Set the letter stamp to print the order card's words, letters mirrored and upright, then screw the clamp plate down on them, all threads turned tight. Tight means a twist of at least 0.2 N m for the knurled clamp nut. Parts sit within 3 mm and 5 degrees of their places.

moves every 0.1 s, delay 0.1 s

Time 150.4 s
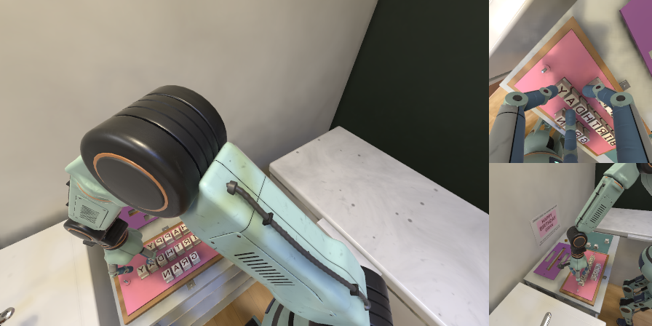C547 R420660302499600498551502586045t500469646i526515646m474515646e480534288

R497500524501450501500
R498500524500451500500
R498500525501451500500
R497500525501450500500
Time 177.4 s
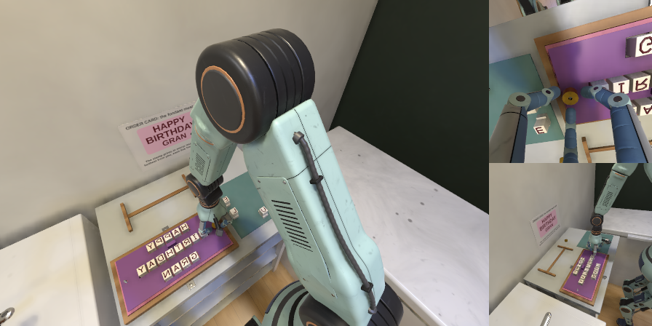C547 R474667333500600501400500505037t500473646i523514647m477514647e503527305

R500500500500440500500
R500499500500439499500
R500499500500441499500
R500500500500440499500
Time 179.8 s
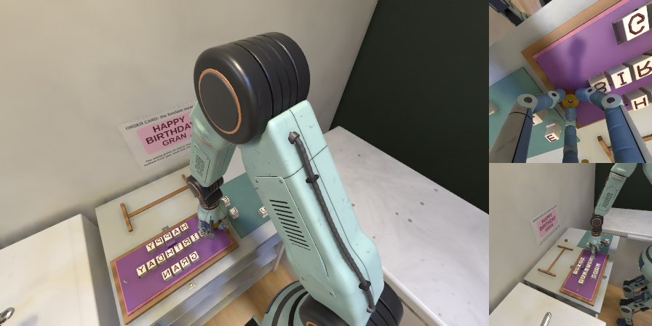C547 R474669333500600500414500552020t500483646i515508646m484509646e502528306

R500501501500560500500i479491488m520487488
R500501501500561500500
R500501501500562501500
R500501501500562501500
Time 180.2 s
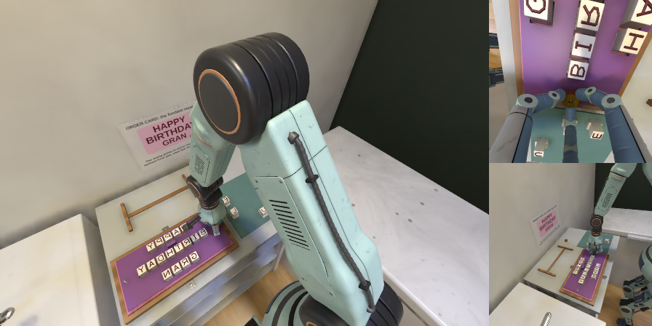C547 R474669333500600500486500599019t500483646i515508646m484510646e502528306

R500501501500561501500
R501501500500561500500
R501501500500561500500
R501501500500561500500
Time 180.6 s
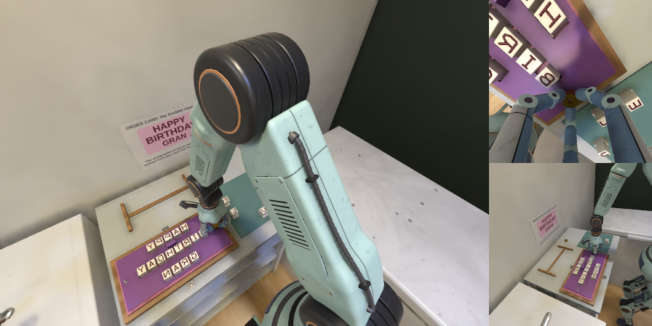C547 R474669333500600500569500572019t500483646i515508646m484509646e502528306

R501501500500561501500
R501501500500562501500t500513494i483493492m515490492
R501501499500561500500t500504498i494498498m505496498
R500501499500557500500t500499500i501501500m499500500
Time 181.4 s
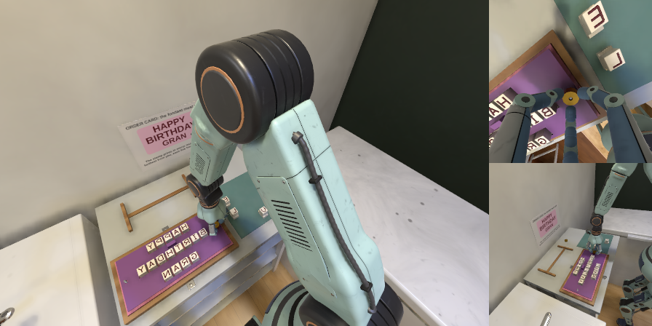C547 R474667333500600500587500451028t500478646i519510646m481512646e502527305

Ri503502500
hold
R500500500500496500500
R500500500500476500500
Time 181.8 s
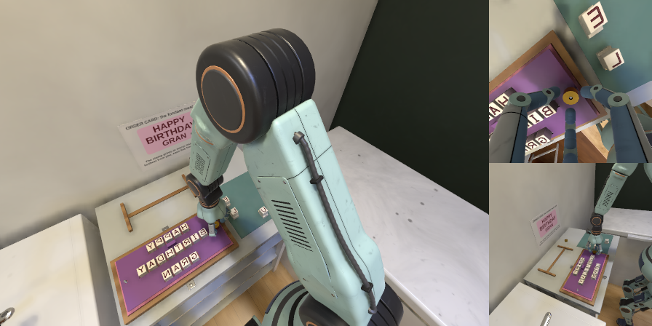C547 R474667333500600500587500451037t500474646i523513647m477513646e503527305

R500500500500453500500
R500500500500442499500
R500500500500441499500
R500500500500440500500
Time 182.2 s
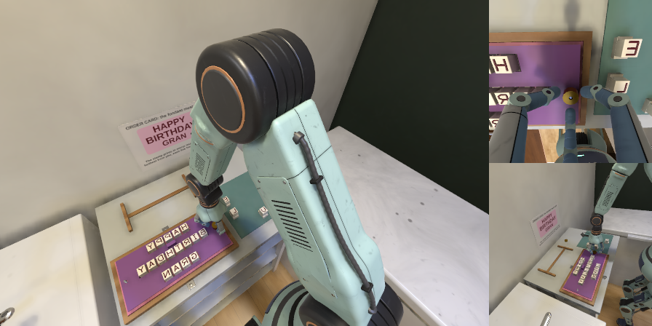C547 R474667333500600500598500517037t500474646i523513647m477513646e503527305

R501500500500440500500
R500500500500440499500
R500500500500440499500
R500500500500440500500
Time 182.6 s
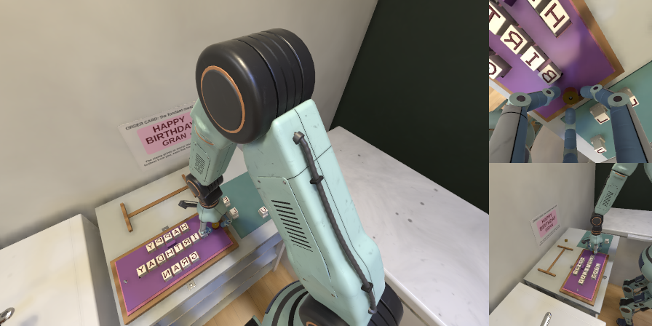C547 R474667333500600500548499588037t500474646i523513647m477513646e502527305

R500500500500440500500
R500500500500441499500
R500500500500440499500
R500500500500441500500
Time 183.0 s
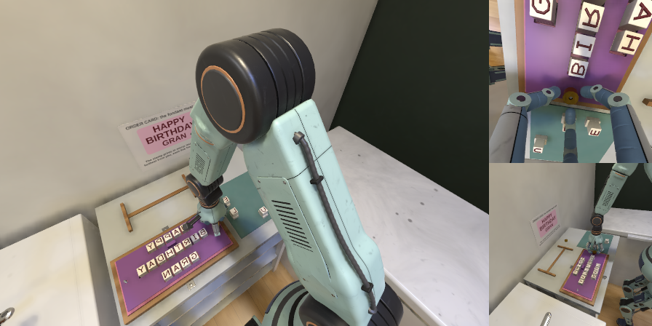C547 R474667333500600501462500593037t500474646i523513647m477513646e503526305

R500500500500440500500
R500500500500439499500
R500500500500440499500
R500500500500440499500
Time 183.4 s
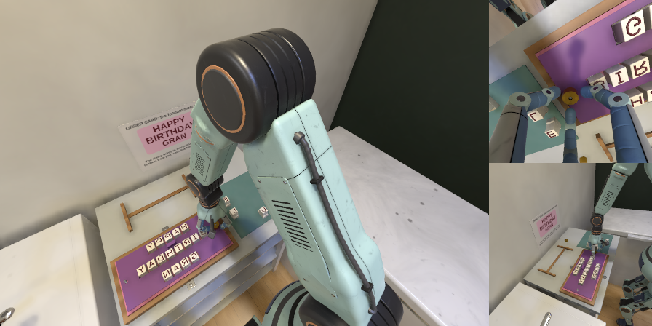C547 R474667333500600500404500528037t500474646i523513647m477513646e503526305

R500500500500440499500
R500500500500439500500
R500500500500440500500
R500500500500440499500
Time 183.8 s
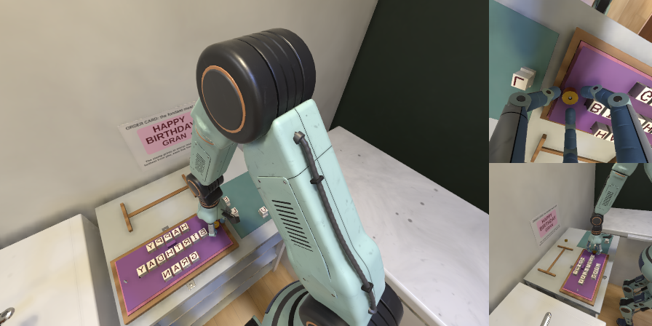C547 R474667333500600500418500442037t500474646i523513647m477513646e503526305

R500500500500441499500
R500500500500441500500
R500499500500441500500t500506500i495497500m504498500
R500499500500440499500t500502500i498499500m501499500
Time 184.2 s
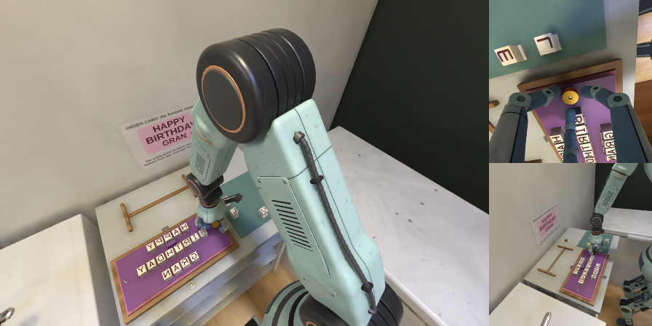C547 R474667333500600500493500400037t500474646i523513647m477513646e503526305

R500501500500443499500t500507498i491495497m508495497
R500504500500464500500t500505500i496498500m504498500
R500507500500491500500t500504501
R500505500500523500500t500500501i502502501m501500502
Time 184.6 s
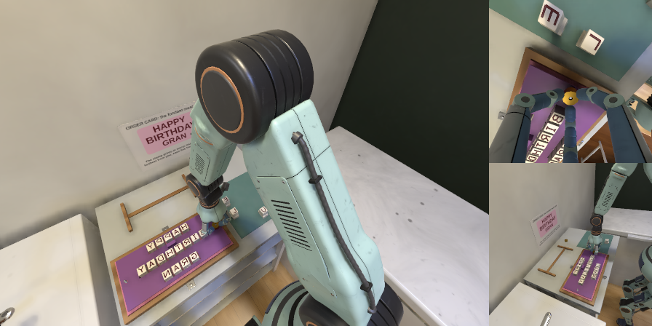C547 R474668333500600500554500416024t500480646i517510646m483510645e502527305

R500503500500547501500t500498500m503499501
R500501500500558501500m504498500
R500500500500560500500t500508497i491495496m507496496
R500500500500561500500t500515494i483490492m514490491
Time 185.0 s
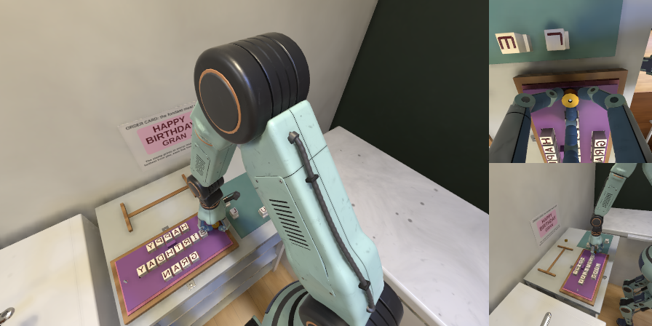C547 R474669333500600500489500401026t500479647i518511646m484511647e502528306

R500500500500559500500t500519491i479487488m519487487
R501499500500560500500
R500500500500560501500
R500499500500560501500
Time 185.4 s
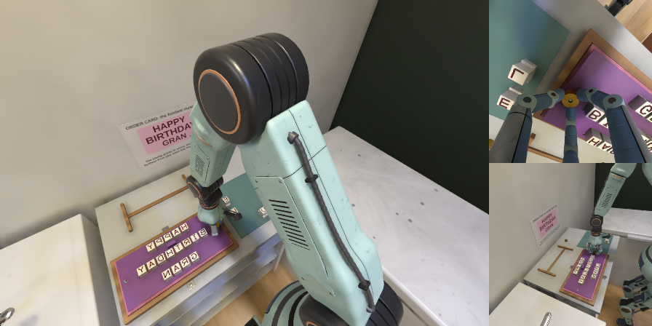C547 R474669333500600500415500447020t500481646i515509645m485510646e502528306

R500499499500559500500m518489489
R500500499500559500500
R500499500500561501500
R500499500500560501500
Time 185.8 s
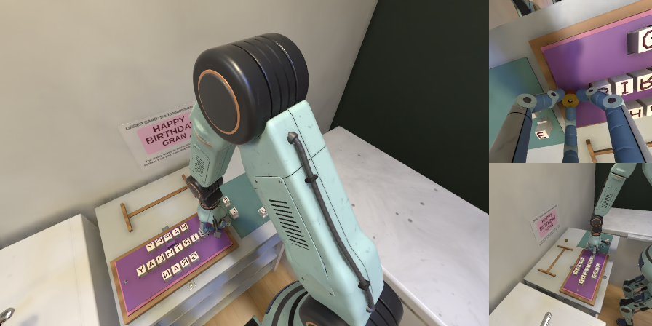C547 R474669333500600500405500533020t500481646i515509645m485509646e501528306

R500500500500560501500m519490489
R500499500500561500500
R499499500500561500500
R499500500500560501500
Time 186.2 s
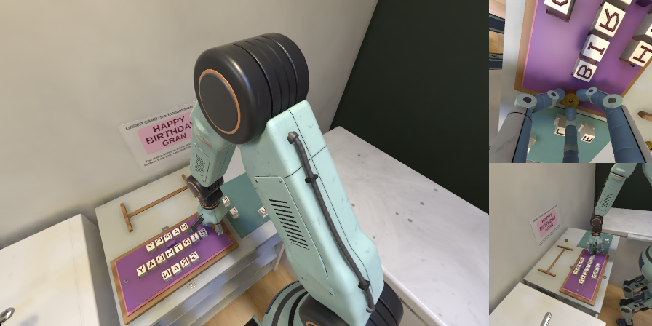C547 R474669333501600500466500594020t500482646i515509645m485510646e502528306

R499500500501561501500
R500499500500561501500
R500499500500560501500
R499500500500560500500
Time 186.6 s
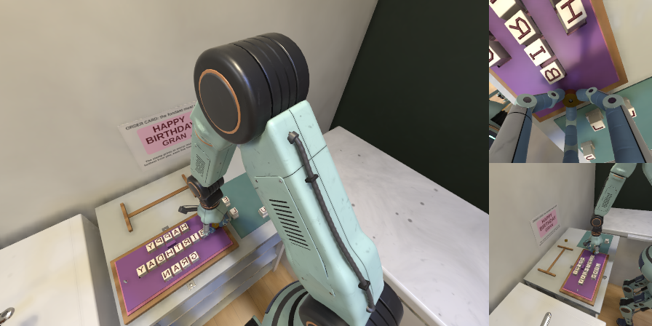C547 R474669333500600500553500585020t500482646i516509645m486510646e502528306

R499500500500560500500
R500499500500560500500
R500500501500559500500t500513494i485491492m514492492
R500500501500560500500t500505498i495497498m505497498
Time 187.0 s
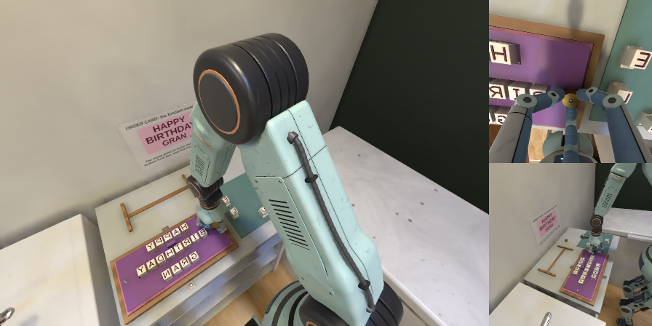C547 R474669333500600500599500512020t500482646i516510645m486510646e501528306

R500499500500556501500t500499500i501500500m499501500
R500496500501535500500t500497500i503501500m498502500
R501493500500512500500t500495500i504502500m496502500
R500494500500502500500t500494500i506503500m494502500
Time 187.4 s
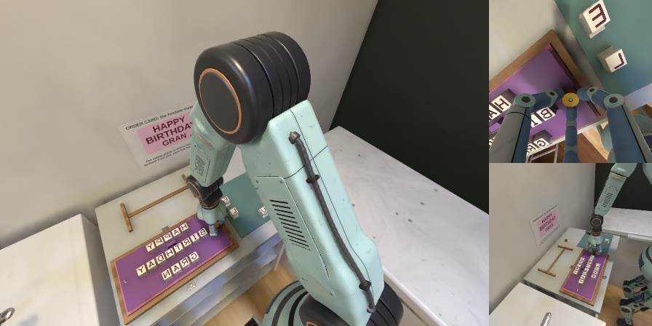C547 R474668333500600500586500450026t500479646i518511646m483512646e502527305

Ri504502500
hold
Ri501501500
R500500500500496500500i501500501m499500500
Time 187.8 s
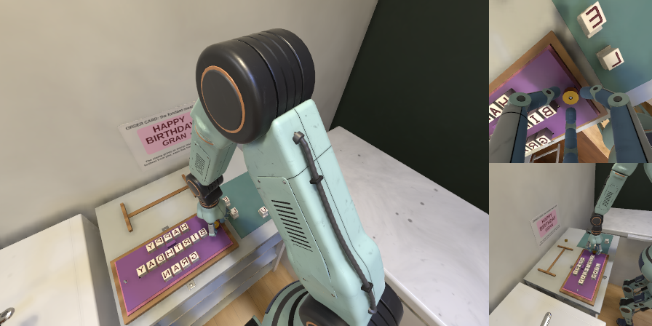C547 R474667333500600500586500449036t500474646i522513646m478513646e503527305

R501500500500477500500
R500500500500456500500
R500500500500446499500
R500500500500444499500
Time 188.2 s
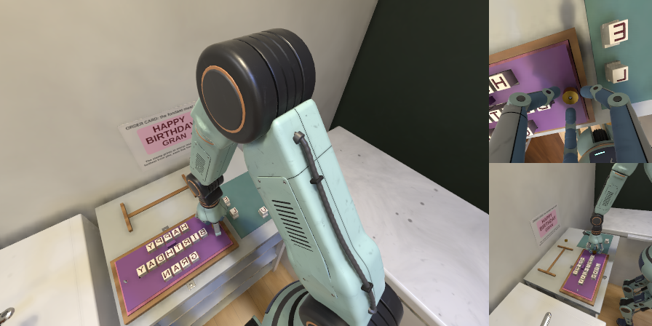C547 R474667333500600500600500491037t500474646i523513647m477513646e503527305

R500500500500444500500
R500500500500445500500
R500500500500445500500
R500500500500445499500
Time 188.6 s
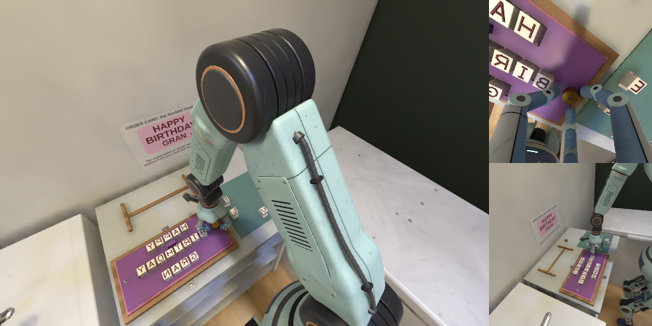C547 R474667333500600500574500568037t500474646i523513647m477513646e503527305

R500500500500444499500
R500500500500443500500
R500500500500444500500
R500500500500445499500
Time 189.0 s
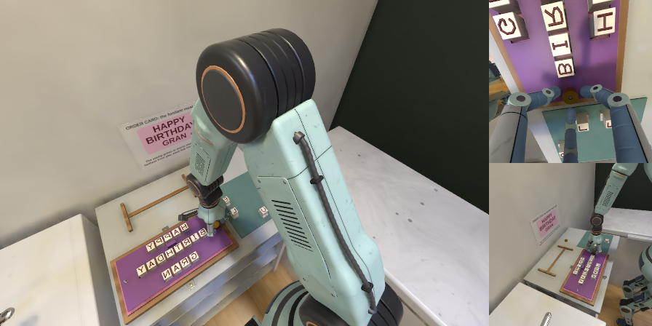C547 R474667333500600500499500600037t500474646i523513647m477513646e503526305

R500500500500444499500
R500500500500444499500
R500500500500444500500
R500500500500444500500
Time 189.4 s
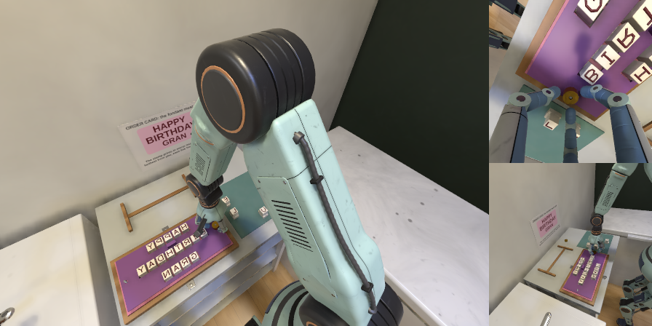C547 R474667333500600501425500567037t500474646i523513647m477513646e503527305

R500500500500445499500
R500500500500445499500
R500500500500444499500
R500500500500443500500
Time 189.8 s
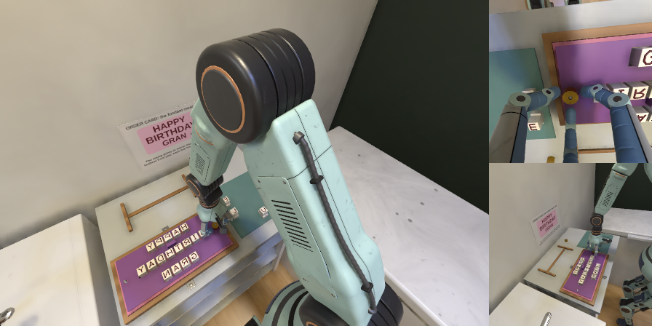C547 R474667333500600500401500490037t500474646i523513647m477513646e503527305

R500500500500445500500
R500500500500444499500
R500500500500444499500
R500500500500444500500
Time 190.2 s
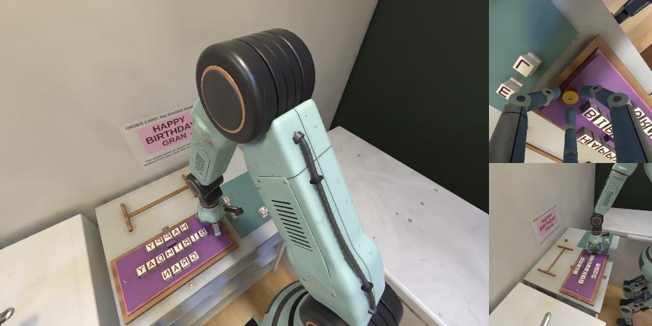C547 R474667333500600500441500419037t500474646i523513647m477513646e503527305

R500500500500445500500
R500500500500445499500t500505500i494497500m504497500
R500500500500444499500t500501500i497499499m502499500
R500501500500448500500t500507498i490495496m509495497
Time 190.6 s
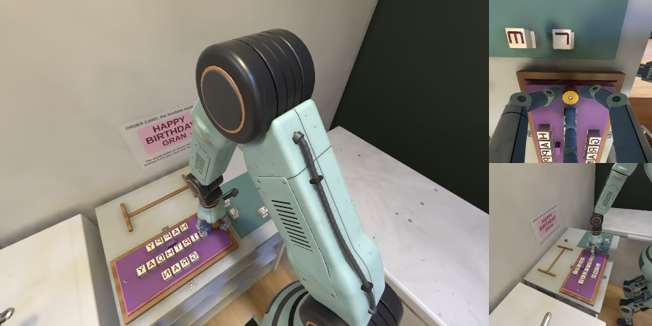C547 R474667333500600500520500402033t500476646i521512647m479512646e502527305

R500504500500467500500t500504500i495498500m504498500
R500507500500493500500i498499501m503498501
R500505500500523500500t500502501i504502502m497502502
R500503500500547501500t500502499i496497498m504498498
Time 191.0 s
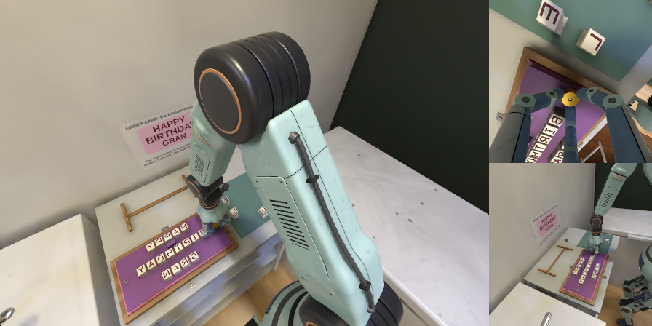C547 R474669333500600500550500413024t500480646i517510647m483510647e502528306

R500501500500558501500t500509496i488493494m512493494
R501500500500561500500t500515492i480489488m519488488
R500500500500560500500t500515492i479490488m519488488
R499499500500559500500t500514493i480491489
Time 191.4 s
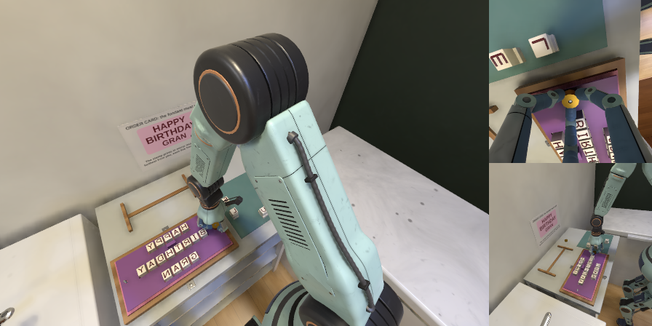C547 R474669333500600500468500405020t500482645i516508645m484510645e501528306

R500499500500560500500i480492489
R500499500500560501500
R500499500500560501500m518488489
R500499500500560500500
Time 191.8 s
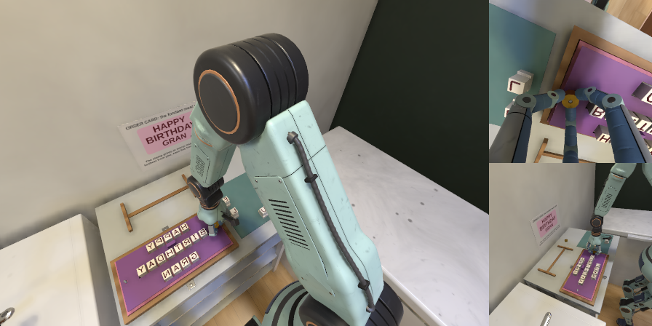C547 R474669333500600500406500465020t500482645i516507645m485510645e502528306

R500499500500561500500
R500499500500560500500
R500499500500561501500
R500499500500560501500
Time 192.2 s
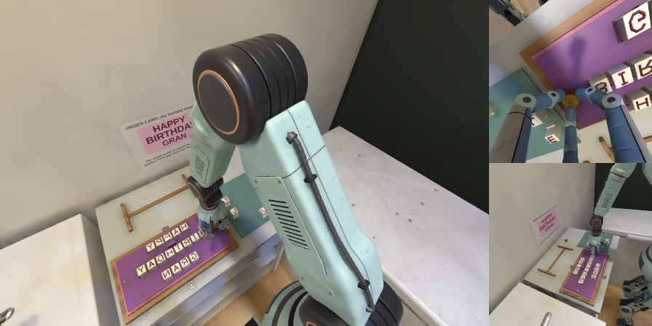C547 R474669333500600500414500552020t500482645i516507645m485509645e501528306

R500499500500561500500i480493489
R500499500500560500500
R501499500500560501500
R501499500500561501500
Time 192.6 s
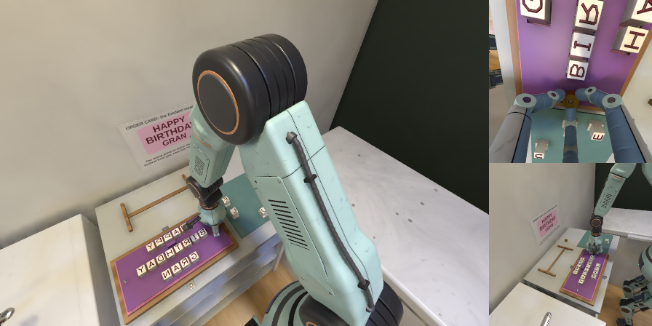C547 R474670333500600500487500599020t500482645i516508645m484509645e501528306

R501499500500560500500
R500499500500560500500
R500499500500561501500
R501499500500561501500
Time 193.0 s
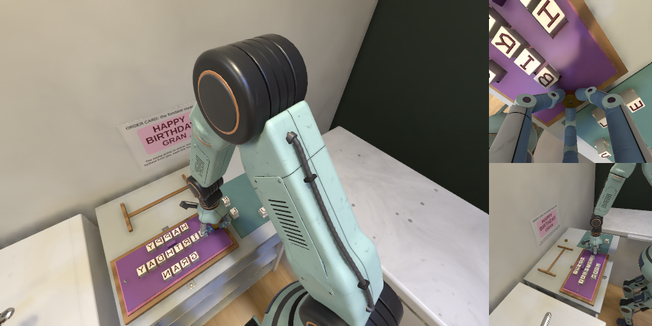C547 R474670333500600500570500572020t500482645i516508645m484509645e501528306

R500499500500559500500
R500499500500560500500t500510495i484495492m514490492
R500499499500560500500t500503499i494498498m505496498
R500499499500555500500t500499500i501500500m499500500
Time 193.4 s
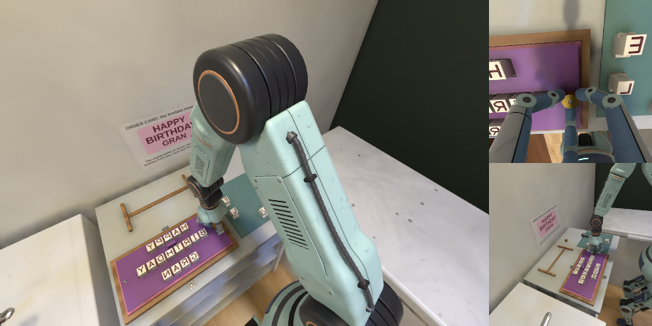C547 R474670333500600500599500490020t500482645i516508645m484509645e501528306

R500496500500534500500t500497500i503501500m497502500
R500493500500513500500t500496500i503503500m496502500
R500494500
R500498499500500500500t500497500i502502500
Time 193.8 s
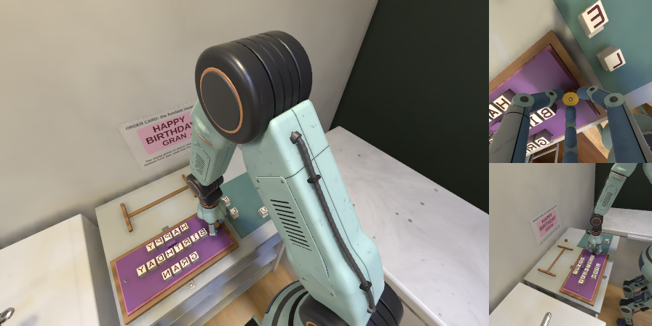C547 R474668333500600500587500450028t500478646i519510646m481511646e502527305

Rt500497500i503502500m498501500
Rt500497501m498501501
R500500500500496500500i502502501m498501501
R500500500500477500500
R500500500500456500500t500499500m499500500
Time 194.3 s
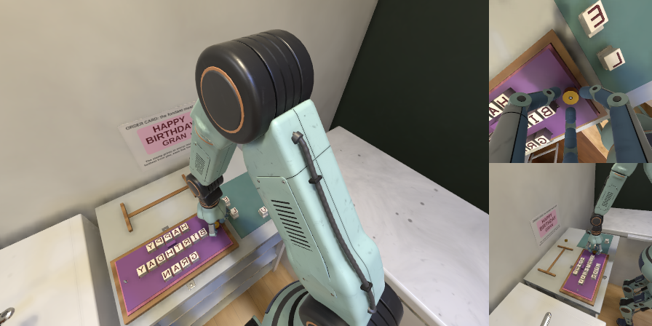C547 R474667333500600500588500452035t500474646i522512646m479513646e502527305

R500500500500447500500
R500500500500444500500
R500500500500444500500
R500500500500444500500
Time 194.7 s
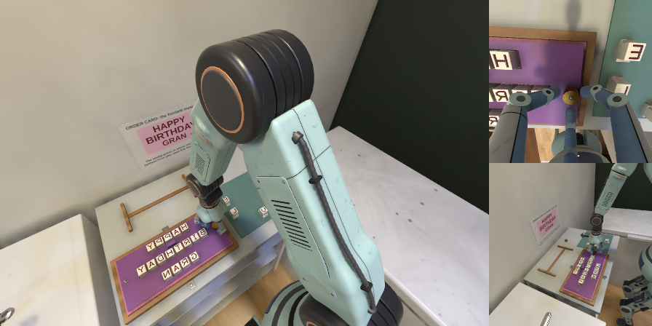C547 R474667333500600500597500523036t500473646i523513647m478513647e502527305

R500500500500443500500
R500500500500444499500
R500500500500444499500
R500500500500445500500
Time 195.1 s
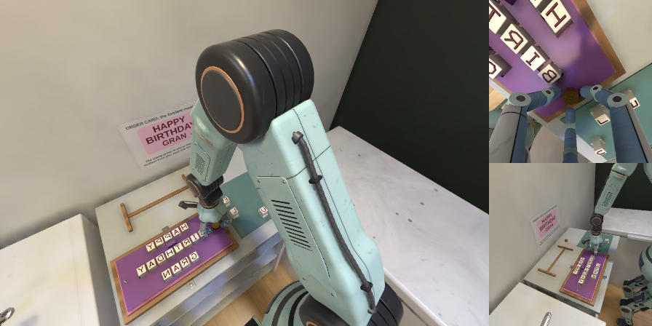C547 R474667333500600500547500588037t500473646i523513647m478513647e502527305

R501500500500444500500
R501500500500444500500
R500500500500444500500
R499500500500444500500
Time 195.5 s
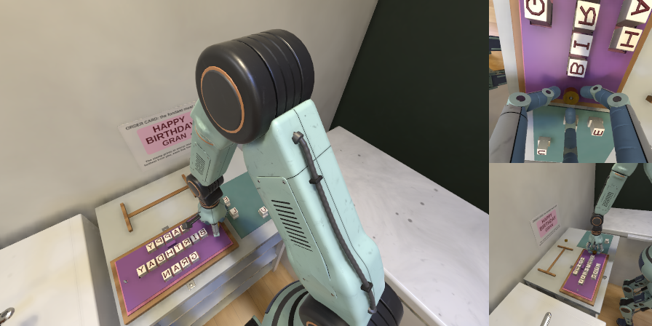C547 R474667333500600500467500594037t500473646i523513647m478513647e502527305

R500500500500445499500
R500500500500444499500
R500500500500443500500
R500500500500443500500t500505500i495497500m504498500
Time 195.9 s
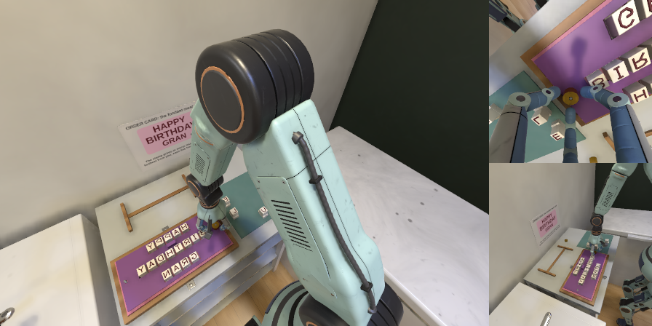C547 R474667333500600500408500540037t500473646i523513647m478513647e502527305

R500500500500444499500t500510500
R500501500500448499500i495497500m504498500
R500504500500468500500t500505500i495497500m504498500
R500507500500492500500t500499500i496497500m504498500
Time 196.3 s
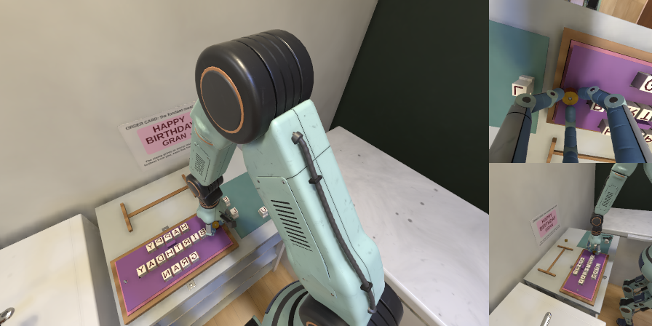C547 R474668333500600500409500460025t500481647i518511647m481511647e502527305

R499506500500521500500t500501500i499499500m501500500
R499503500500544500500t500508497i492496496m508495496
R500500500500554501500t500515493i484492490m515491491
R500500500500557501500t500518491i479490487m519487488
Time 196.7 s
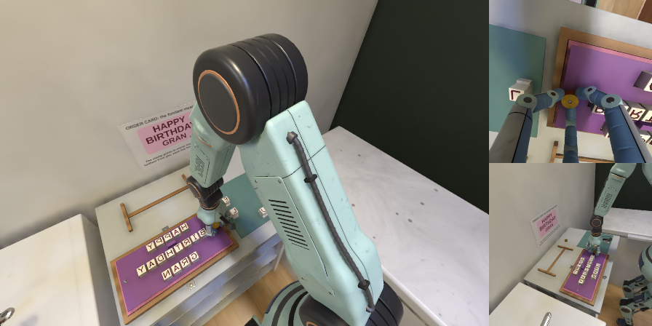C547 R474669332500600500402500481022t500481647i517508647m483511647e501528306

R500500500500557500500t500516492i480491488m518488489
R500499500500557500500t500516492i479491488m518486488
R500499500500556500500
R500500501500557500500
